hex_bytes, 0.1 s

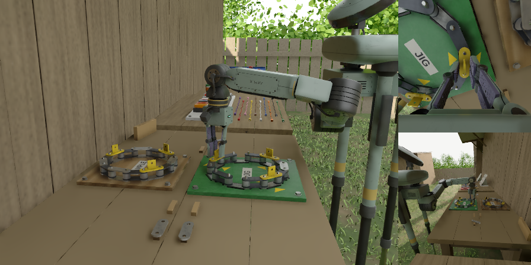R 58 346 1109, 0 100 0, -82 0 57, 22. Base. Camera 412, 0 25 97, 100 0 0

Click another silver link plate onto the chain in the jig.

7FF801780800800839B77800800800
